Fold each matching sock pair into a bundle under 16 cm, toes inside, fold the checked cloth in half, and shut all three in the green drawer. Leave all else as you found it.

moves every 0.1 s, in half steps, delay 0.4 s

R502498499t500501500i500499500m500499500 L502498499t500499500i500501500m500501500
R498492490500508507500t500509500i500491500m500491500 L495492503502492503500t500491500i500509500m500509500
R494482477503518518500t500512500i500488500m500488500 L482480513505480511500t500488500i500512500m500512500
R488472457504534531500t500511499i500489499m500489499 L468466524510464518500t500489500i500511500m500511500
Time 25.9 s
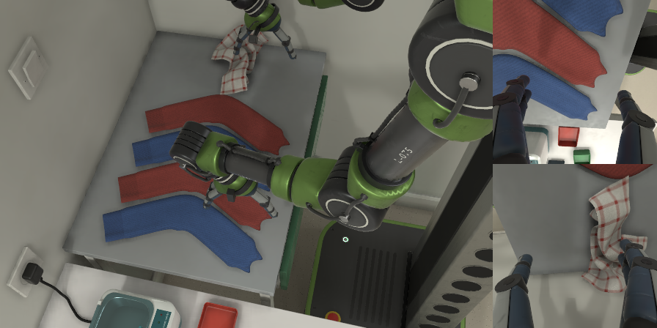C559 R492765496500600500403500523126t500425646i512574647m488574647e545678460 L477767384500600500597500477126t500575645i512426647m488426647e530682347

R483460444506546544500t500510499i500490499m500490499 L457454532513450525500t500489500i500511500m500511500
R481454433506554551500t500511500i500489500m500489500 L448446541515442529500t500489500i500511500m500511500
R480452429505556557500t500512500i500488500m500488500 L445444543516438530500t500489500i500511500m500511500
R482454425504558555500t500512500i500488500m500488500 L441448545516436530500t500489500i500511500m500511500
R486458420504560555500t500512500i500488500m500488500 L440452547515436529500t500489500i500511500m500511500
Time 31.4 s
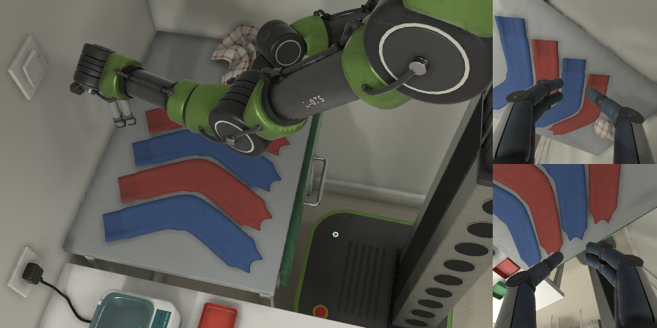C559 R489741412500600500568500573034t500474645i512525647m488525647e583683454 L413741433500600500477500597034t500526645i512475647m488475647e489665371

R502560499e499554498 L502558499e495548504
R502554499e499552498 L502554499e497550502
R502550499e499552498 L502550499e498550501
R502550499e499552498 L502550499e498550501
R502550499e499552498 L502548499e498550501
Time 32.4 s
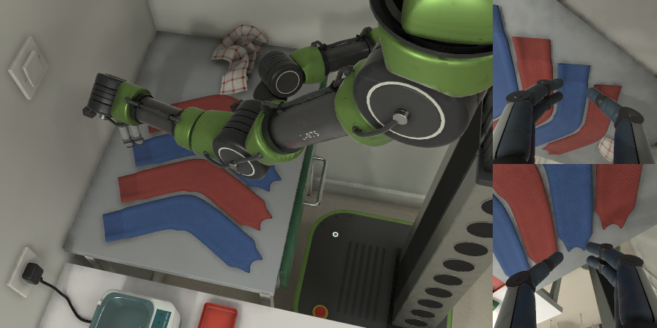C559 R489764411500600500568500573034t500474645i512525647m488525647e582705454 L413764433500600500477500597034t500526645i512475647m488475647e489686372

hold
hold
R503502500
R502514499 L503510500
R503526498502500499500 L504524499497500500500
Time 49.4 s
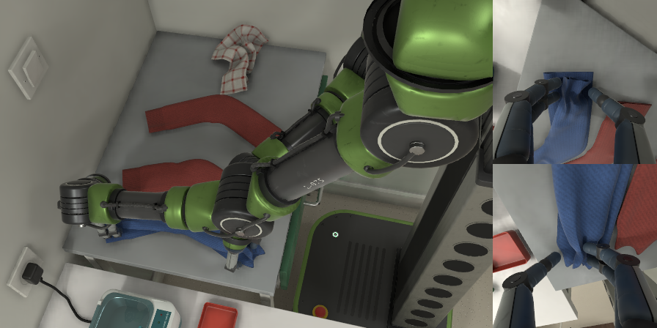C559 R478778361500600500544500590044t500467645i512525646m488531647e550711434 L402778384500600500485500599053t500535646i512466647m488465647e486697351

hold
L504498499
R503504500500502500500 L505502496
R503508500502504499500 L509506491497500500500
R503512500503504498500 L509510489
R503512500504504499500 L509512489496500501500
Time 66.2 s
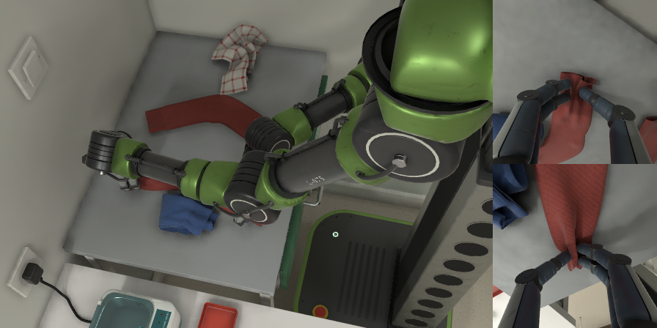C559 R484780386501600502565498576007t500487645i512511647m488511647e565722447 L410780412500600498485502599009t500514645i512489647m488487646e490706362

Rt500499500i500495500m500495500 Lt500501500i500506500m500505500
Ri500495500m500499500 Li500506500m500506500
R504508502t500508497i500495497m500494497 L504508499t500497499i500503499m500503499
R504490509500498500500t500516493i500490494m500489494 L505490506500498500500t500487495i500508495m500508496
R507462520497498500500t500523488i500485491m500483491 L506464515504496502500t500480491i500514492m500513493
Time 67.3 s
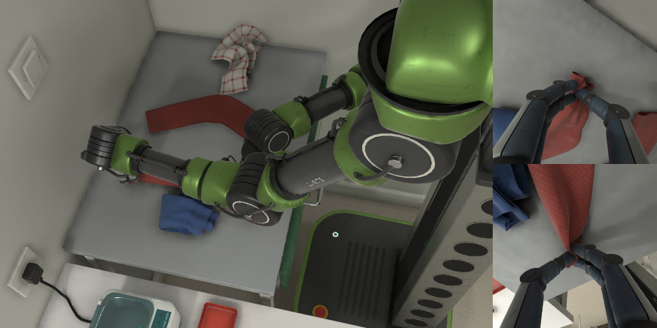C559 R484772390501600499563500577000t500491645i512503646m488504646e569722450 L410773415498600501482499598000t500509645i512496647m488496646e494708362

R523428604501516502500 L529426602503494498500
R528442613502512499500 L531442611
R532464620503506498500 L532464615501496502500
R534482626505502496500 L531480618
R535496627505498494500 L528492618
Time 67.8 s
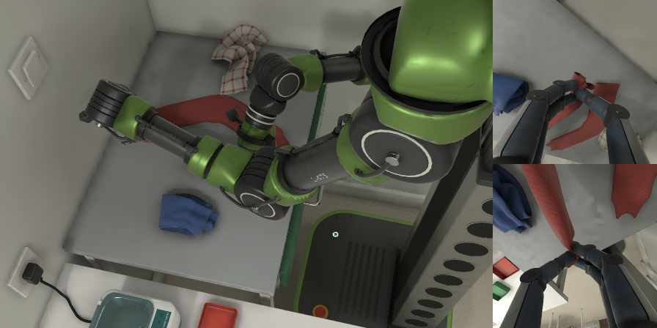C559 R489749409498600495569505572000t500491645i512503646m488504646e580721453 L416749434498600506474493596000t500509645i512496647m488496646e495706368

R534502629505498494500 L528500618501498502500
R534504629505498494500 L528504618500498503500
R534510626505496494500 L528508613
R529534595 L521530584
R518564552502494499500 L512560541500500500500
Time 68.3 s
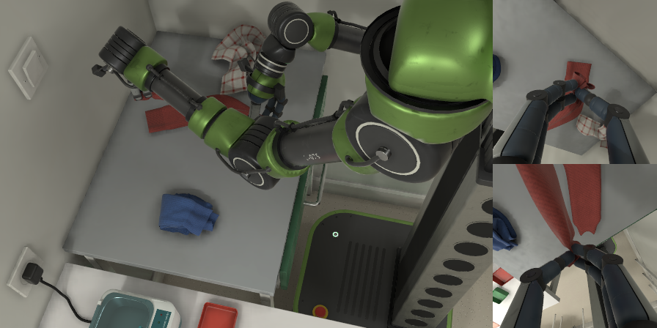C559 R495745433500600497570503571000t500491645i512503646m488504646e589719447 L421745456497600506472493596000t500509645i512496647m488496646e493699382

R504588495500494503500 L501586487
R490596453498492504500 L490594448499500498500
R488590435 L486590433499496498500
R487580438502496503500 L486578436498492497500
R489572447502496503500 L489572447496488498500
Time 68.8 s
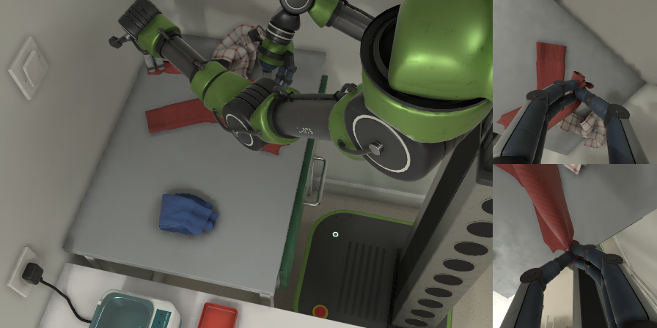C559 R500752453502600498568500573000t500491645i512503646m488504646e591718440 L425752475497600505471494596000t500509645i512496647m488496646e491692391

R489570451504496502500 L489566454493484497500
R491560457 L489558461494486499500
R494548465503498500500 L492546469496488498500
R497530475501498502500 L496530478
R499516486
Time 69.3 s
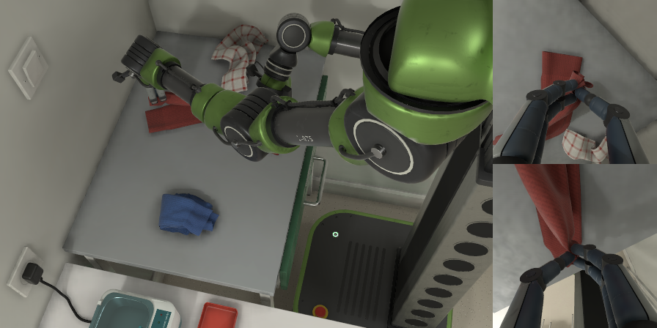C559 R498770442501600498565501576000t500491645i512503646m488504646e594718445 L422770463499600503467497594000t500509645i512496647m488496646e490694387

hold
R502500499
hold
hold
hold
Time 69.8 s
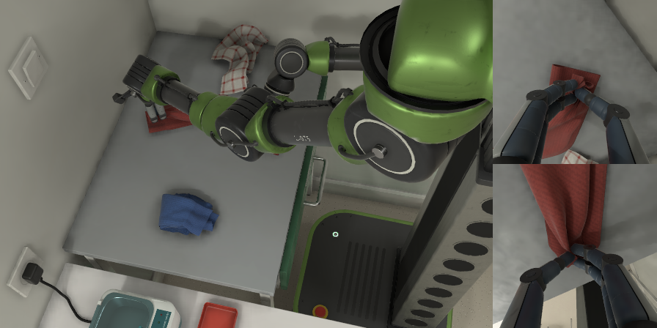C559 R496778436500600500564500577000t500491645i512503646m488504646e594718447 L421778458500600500461500592000t500509645i512496647m488497646e489693387

hold
R500500497 L502498496
hold
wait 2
Li500516492
R500500497t500513493i500493496m500492495 L502500499t500488493i500508495m500505496
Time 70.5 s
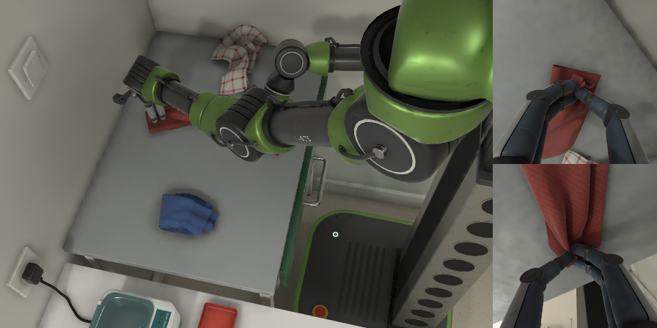C559 R496778436500600500564500577000t500491645i512503646m488504646e594718447 L421778458500600500461500592000t500509645i512496647m488497646e489694386

Rt500493499i500512500m500511500 Lt500509500i500487500m500485501
Rt500477501i500523501m500526501 L502498499t500528501i500469501m500468502
Rt500474502i500529501m500525501 Lt500529502i500471501m500470502
Rt500479501i500523501m500521500 L500498497t500523500i500476500m500477500
Rt500491500i500512500
R502498499m500505500 Lt500504500
hold
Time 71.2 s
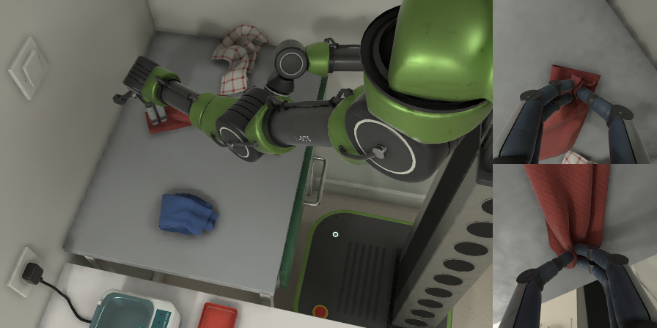C559 R496778436500600500564500577023t500479645i512517646m488519647e594718447 L421778458500600500461500592030t500525646i512478647m488477647e489694386

R502500499
R502500499
L503498498500498500500
R503502498502500499500 L503502498497494500500
R503506498 L504506495497488500500
R503512498503500498500 L505510494496484498500
R503512498503500498500 L505512494497484500500
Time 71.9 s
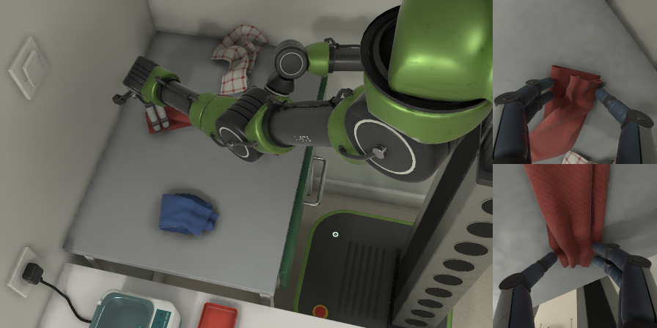C559 R496778436500600500564500577052t500465646i512534647m488534647e594718447 L421778458500600500460500592062t500540646i512461647m488461647e489693386

R503510498 L504508495497488500500
R503506498
hold
R503506498502500499500
hold
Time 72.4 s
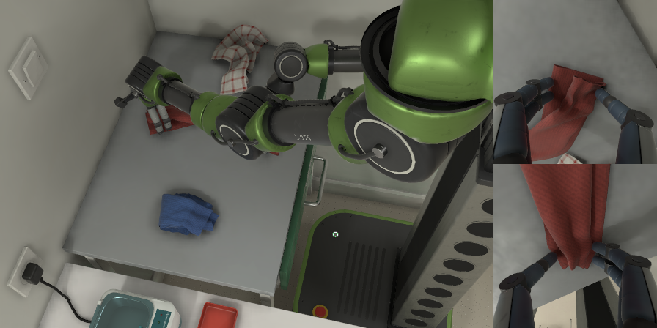C559 R496780436501600501564498577052t500465645i512534647m488534647e593718448 L421780457500600498452502588062t500540646i512461647m488461647e489693387

hold
Lt500501500
Rt500505500i500495500m500495500 Lt500495500i500505500m500505500
R504508499 L504506495
Rm500495500 Li500505500m500505500
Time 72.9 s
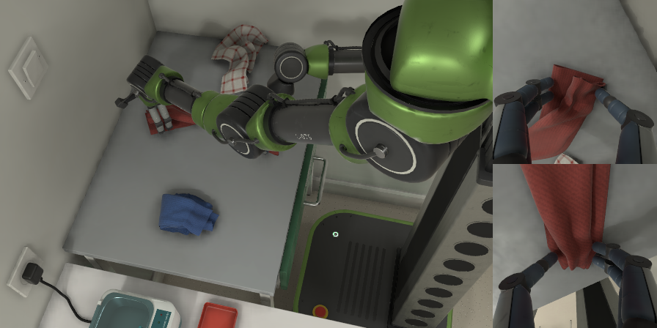C559 R496780436501600502564498577052t500465645i512534646m488534647e593718448 L421780457500600498451502587062t500540646i512461647m488461646e489693388

R504506499t500505500i500495500m500495500 Lt500495500i500505500m500505500
Rm500495500 Lt500495500i500505500m500505500
R503508500t500505500i500495500m500495500 Lt500495500i500505500m500505500
Rt500505500i500495500m500495500 Lt500495500i500505500m500505500
R503506500m500495500 Lt500495500i500505500m500505500
Rt500505500i500496500m500495500 Lt500495500i500506500m500505500
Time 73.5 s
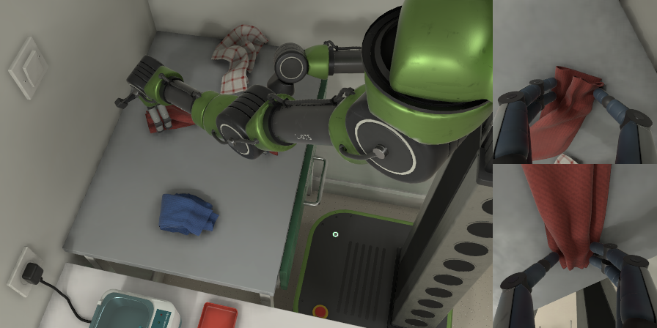C559 R496780436501600502564498577043t500469645i512529646m488528647e593718448 L421780457500600498451501587052t500536645i512467647m488466646e489693388

R506508501i500496500m500495500 Lt500495500i500506500m500505500
Rt500504500i500496500m500495500 Lt500495500i500506500m500504500
R506506501t500504501i500496501m500495500 Lt500495500i500506500m500504500
Ri500496501m500494500 Lt500495500i500506500m500504500
R506508501t500505500i500496500m500494500 Lt500495500i500506500m500504501
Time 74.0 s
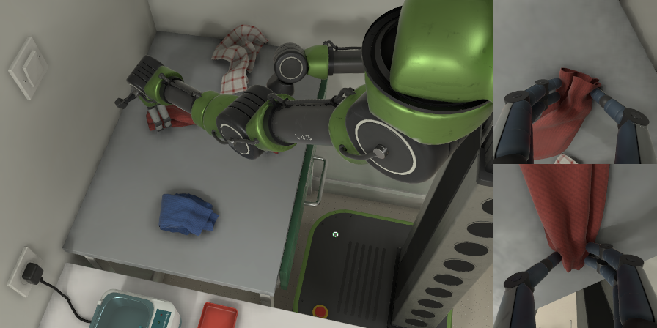C559 R496780435501600501564498577031t500473645i512523646m488520647e593718448 L421780457500600499451501587040t500531645i512475647m488473646e489693388

Rt500506500i500495500m500494500 Lt500495500i500506500m500504501
Rt500506500i500495500m500494500 Lt500495500i500506500m500504500
Rt500506500i500495500m500494500 L504506495t500495500i500506500m500505500
Rt500506500i500495500m500494500 Lt500495500i500506499m500505500
Rt500506500i500495500m500494500 Lt500495500i500506499m500505500
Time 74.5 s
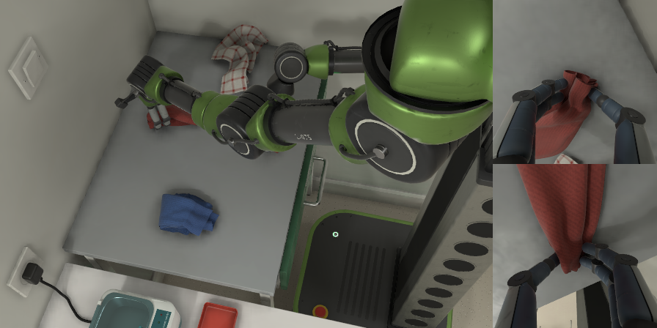C559 R496780435501600501564498577022t500476646i512518647m488513647e593718448 L421780457500600498451501587030t500527645i512483647m488478646e489693388

Rt500506499i500495500m500494499 Lt500495500i500506500m500505500
Rt500506499i500495500m500495499 Lt500495500i500505500m500504500
Rt500506499i500495500 Lt500495500i500505500m500504500
Rt500505500i500496500 Lt500495500i500506499m500504500
Rt500505500i500496500 Lt500495500i500506499m500504500
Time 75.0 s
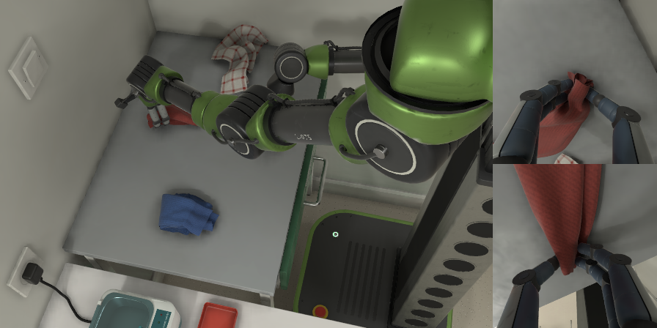C559 R496780436501600501564498577007t500483646i512510646m488504647e593718448 L421780457500600498451502587015t500521645i512492647m488485646e489693388

R501496502t500500499i500495500 Lt500494499m500505500
R496478505500502500500t500500499i500495500 Lt500494499m500505500
R487454512498502501500t500503499i500499500 Lt500498499m500505500
R474428519497504502500t500512496i500495497m500492496 Li500503499m500506500
R460418527498500501500t500519492i500489493m500486493 Lm500506500
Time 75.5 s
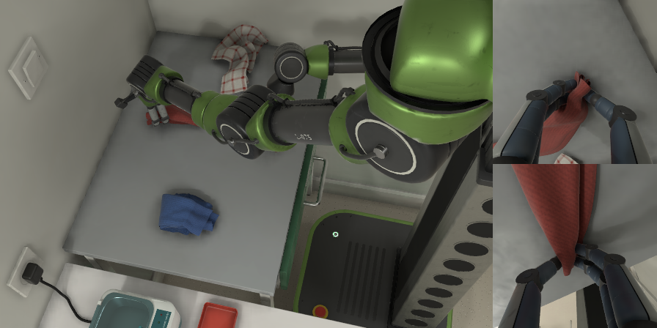C559 R496780436501600502564498577002t500485646i512505647m488503648e593718448 L421780457500600498451501587008t500518646i512495648m488489647e489693388

R444416538498492501500t500523489i500485491m500482490 Lt500498500m500506500
R426424548500484500500 Lt500498499m500501499
R415434557500478500500 Lt500490496i500509496m500506497
R410458563500476500500i500487493 Lt500481493i500515493m500512494
R410484563500476500500 Lt500477489i500519490m500516492
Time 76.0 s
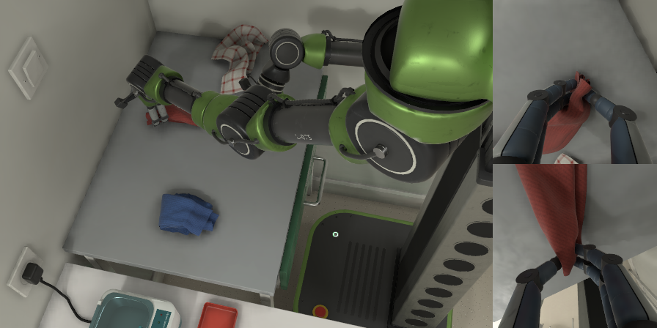C559 R491768439500600500565500576000t500487645i512503646m488502647e587720446 L421780457500600498451502587006t500519646i512496648m488495647e489693387

R415512559500476500500
R420534553502478499500 Lt500478490
R430552546502482499500
R444560538500486500500
R457560529501490502500
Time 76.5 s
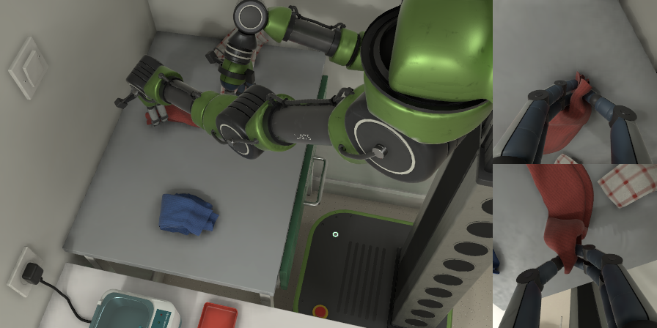C559 R473758452500600500552500585000t500487645i512502645m488502647e562722449 L421780457501600498451502587003t500517645i512497647m488496646e489693387

R470552519501492502500
R479536512501494502500
R490520507
hold
hold
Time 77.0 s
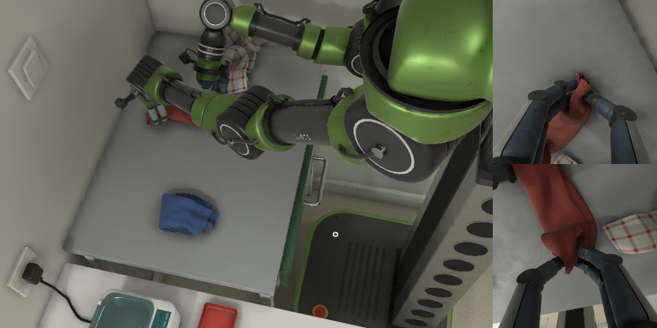C559 R460770461501600500541500591000t500487645i512502645m488502647e549720453 L421780457500600498451502587003t500517645i512497647m488497646e489693387

hold
hold
hold
hold
hold
hold
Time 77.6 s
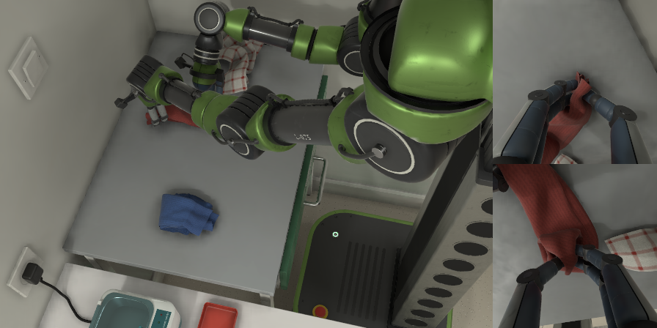C559 R458773462500600500540500592000t500487645i512502645m488502647e547720454 L421780457500600498451502587003t500517645i512497647m488497646e489693387

hold
R500500497t500520490m500483491
Rt500514493i500494496m500491494
Rt500500498i500509500m500508498
R502496499500502500500t500488500i500519501m500517499
R502486499500512500500t500485501i500522501m500520500
R502474499500526503500t500487502i500517501m500518501
R502460499500540503500t500495501i500508501m500509501
R506452501500550503500
R516448505501554502500
R531450512501552502500 L506502495500502500500
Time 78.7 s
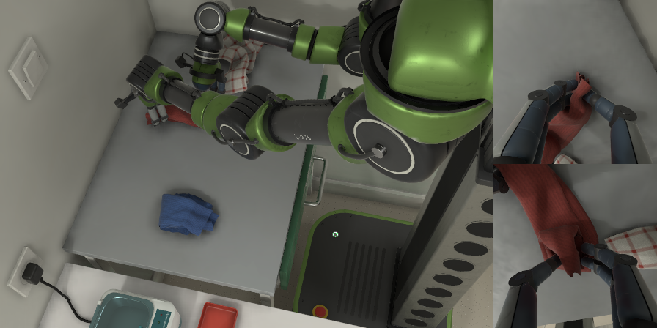C559 R458771462500600500548500588033t500474645i512524646m488524646e549720453 L421780457500600498451502587003t500517645i512497647m488497646e489693387

R558458525502534499500 L509492496500514503500
R582464535503514498500 L513480498500528507500
R600472543503498498500 L518462502502544513500
R607478546505492496500 L522446504503556518500
R610480549505492496500 L530440503504562519500
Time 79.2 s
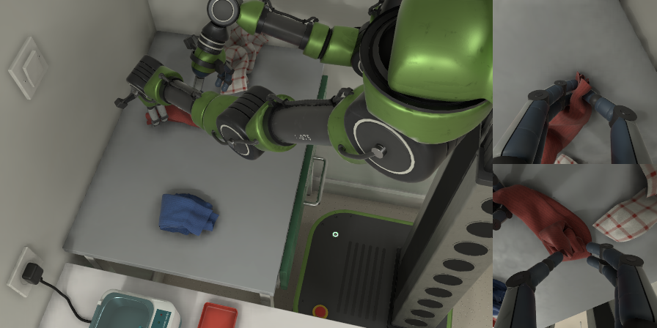C559 R464761466499600500574501567035t500474646i512525647m488525647e557721451 L422779457500600498454502589003t500517645i512497647m488497646e490694387

R610482549505492496500 L534440505504564522500
R608482547505492496500 L543442508506560528500
R606484547504490495500 L554444510509554536500
R594486541504492495500 L569444510512548543500
R575488532502494496500 L580448511515542548500
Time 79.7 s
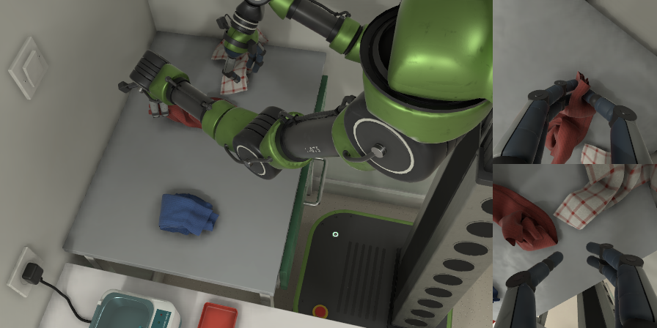C559 R484756475500600503572498570035t500474646i512525647m488525647e571722446 L426770458487599502489497599002t500517645i512497647m488497646e497703380

R547494518503496498500 L587456511516540553500
L589470510519538553500
L587490504520536555500
L582510497524534554500
L577530491528532556500
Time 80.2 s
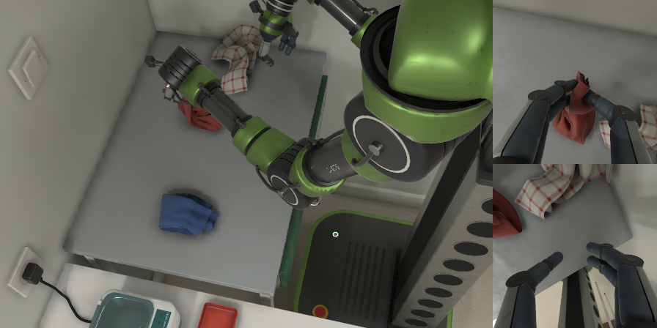C559 R503754483502600505568495573035t500474646i512525647m488525647e577721439 L441757461457588521530492595001t500516645i512497647m488497646e514714369

R502498499 L574544486530530555500
L562546483524524547500
L549544482520518538500
L539538486516516533500
L536538489515516531500
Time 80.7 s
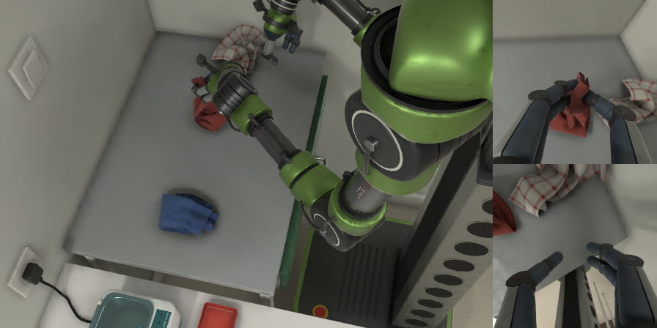C559 R503754484502600505568495573035t500474646i512525647m488525647e577721439 L458761462436559549556493583001t500516645i512497647m488498645e532721351

L536536489515516531500
L536534489516514528500
L526522491511510522500
hold
hold
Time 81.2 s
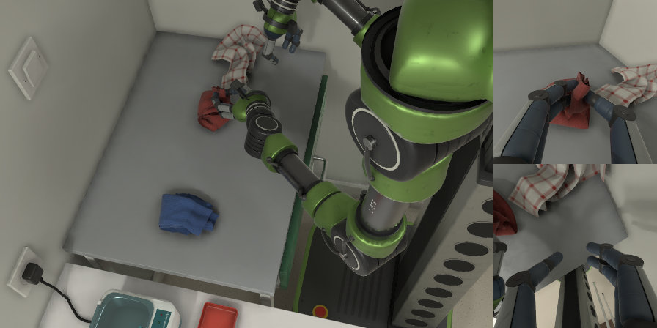C559 R503754484502600505568494573035t500474646i512525647m488525647e577721439 L466769459431537562566498575001t500516645i512497647m488498645e537722343

hold
hold
R502500499i500499500 L502500499t500480491i500517491m500513493
Rt500504499i500496499m500497499 Lt500487494i500508495m500505496
Rt500502500i500498500m500498500 Lt500500499i500491499m500489500
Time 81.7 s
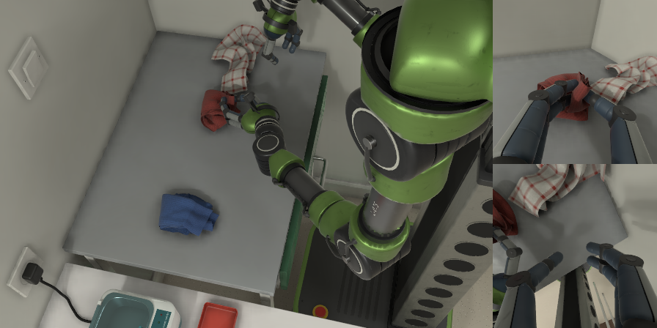C559 R503754484502600505568495573034t500474646i512525647m488525647e577721439 L468771459431529566569501572001t500516645i512497647m488498645e538722342

R502498499t500505499i500496499m500496499 L503496498499500498500t500510501i500479500m500481501
Rt500499500i500501500m500501500 L505486496493494490500t500512501i500480500m500478501
Rt500499500i500501500m500500501 L508474494488486479500t500511501i500483500
Rm500500501 L508466494484482475500t500504500i500492500m500492500
L507462493484480475500i500497500m500498500
L506464491484480475500
L503464488484480475500
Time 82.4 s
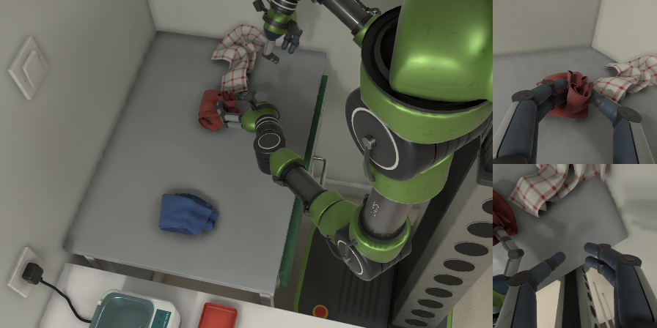C559 R503754484502600505568494573030t500476645i512523646m488524647e577721439 L469769458430537561566499575035t500527645i512475646m488475646e539722341

L501454477485476466500
R500498497500498500500 L497440465488470457500
R498500484504488499500 L490424445491462447500
R495504466510474500500 L484418427492458441500
R493510443517456503500 L480428408493456446500
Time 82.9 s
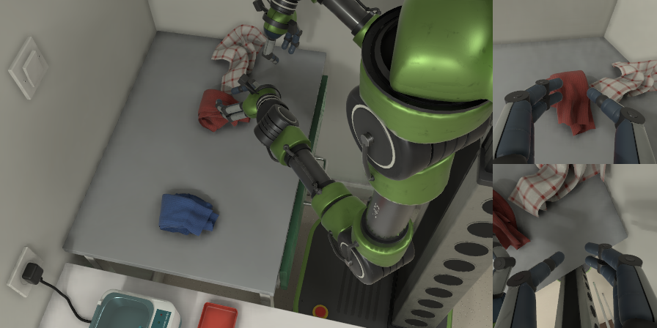C559 R503754484502600505568495573030t500476645i512523646m488523647e577721439 L470762456432555548555497583036t500527645i512474646m488474646e539722340

R492514427522440506500 L479444392493456453500
R489516417525430507500 L480468381496458464500
R489516414525428507500 L481486375496460471500
R488516415523428508500 L482498372497462475500
R489518417522426506500 L482502372495464476500
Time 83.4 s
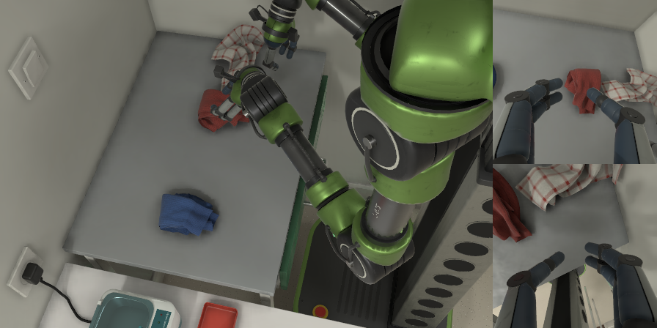C559 R502755476499599514550488586030t500476645i512523646m488523647e581720439 L467748440448581526526486596036t500527645i512474646m488474646e540722339

R490518418520426508500 L483504371498464477500
R489518419520426508500 L482504372498464477500
R490518421519426509500 L483506371501464477500
R490518421519426509500 L482506372501464477500
R490516421516426508500 L483506371502464479500
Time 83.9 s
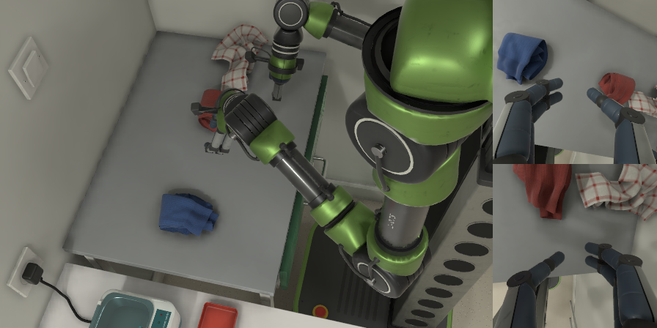C559 R498759457481594528495471596030t500476645i512523646m488523647e591718443 L462746410461592510492486599036t500527645i512474646m488474646e547721333

R488516422516424508500 L481504371502464479500
R489516424516424508500 L481504371503466480500
R490516425516426508500 L479504372505466479500
R491514433513434508500 L484504386504470482500
R493512446509446506500 L486504406504476485500
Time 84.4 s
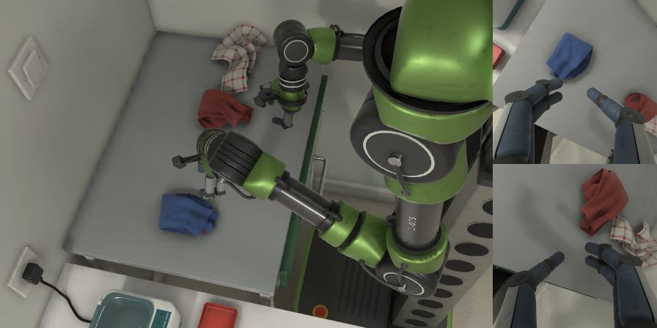C559 R495763442462589525453458577030t500476645i512523646m488523647e593718451 L459747385474596504467487594036t500527645i512474646m488474646e555720334

R494508465505464504500 L491502440501484492500
L496502471
hold
hold
L503500500500500500500
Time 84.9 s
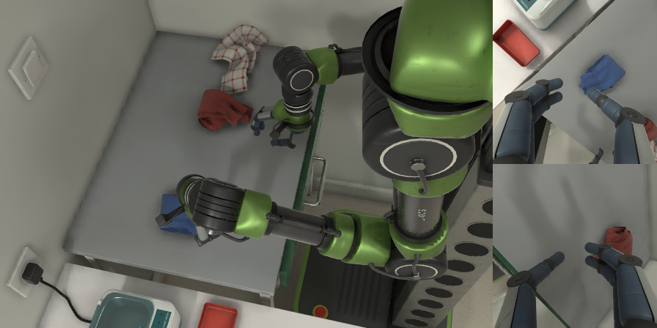C559 R493766428449585512427449545030t500476645i512523646m488523647e590718456 L456748363486599503447489584036t500527645i512474646m488474646e555720340

hold
hold
hold
hold
R501498502 L501500502
hold
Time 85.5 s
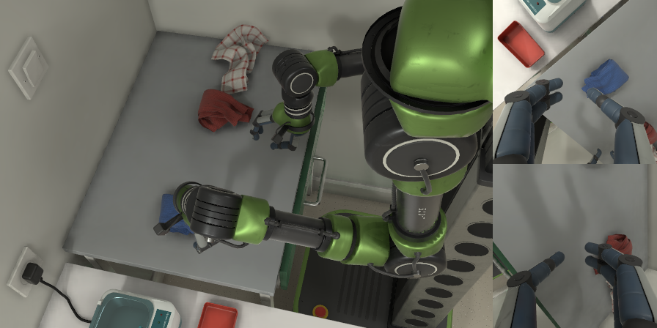C559 R493766427448585511426449543030t500476645i512523646m488523647e590719456 L456748362486599503446490584036t500527645i512474646m488474646e555720340

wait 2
B498500500
B489500499
B474499497
B459499496
R513496498 B448499495
B442498495
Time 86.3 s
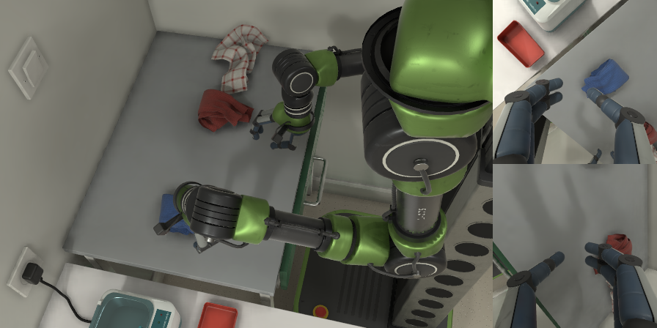C559 R493766428449585511425449543030t500476645i512523646m488523647e591719455 L456749362486599503446490584036t500527645i512474646m488474646e557720340

B440498495
B442499495
B450499495
B461499496
B475499497
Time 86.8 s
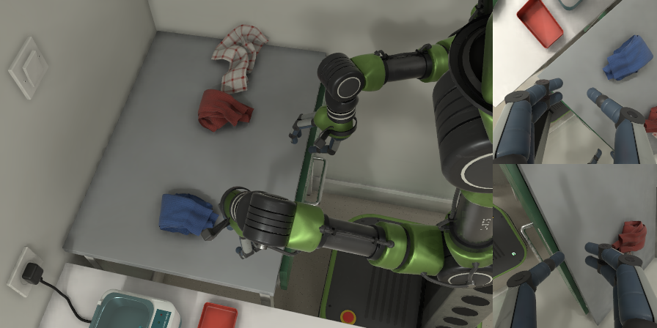C559 R522766422448585512426449544030t500476645i512523646m488523647e619718449 L484748357486599503448490585036t500527645i512474646m488474646e582720334

hold
hold
hold
hold
hold
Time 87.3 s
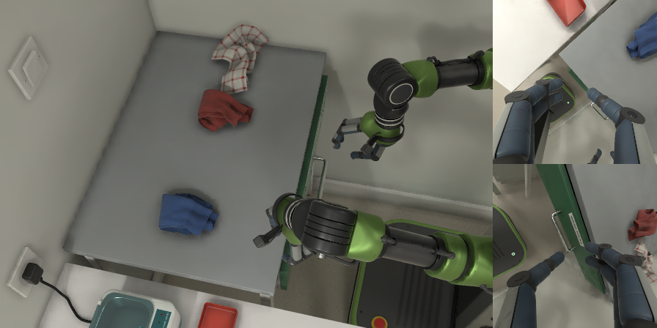C559 R540765419448584513427448545030t500476645i512523646m488523647e637719444 L501748354485599503449489585036t500527645i512474646m488474646e599720330

hold
hold
hold
hold
hold
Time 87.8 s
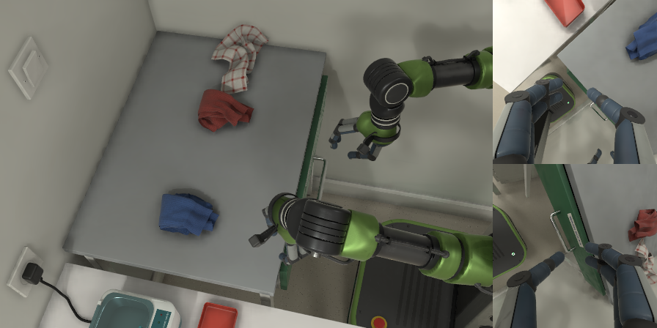C559 R538766419449585513427449545030t500476645i512523646m488523647e636719444 L499748354486599503449490585036t500527645i512474646m488474646e598720330

hold
hold
R502502499
R498524494503496500500
R490552487506490501500
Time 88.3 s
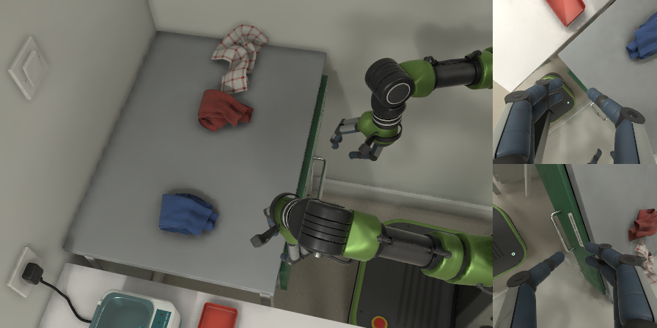C559 R538766419449585513427449545030t500476645i512523646m488523647e636719444 L499749354486599503449490585036t500527645i512474646m488474646e598720330

R484584479511484501500
R480606475514480502500
R480618470517478502500
R478620472514478502500
R476612476514480502500
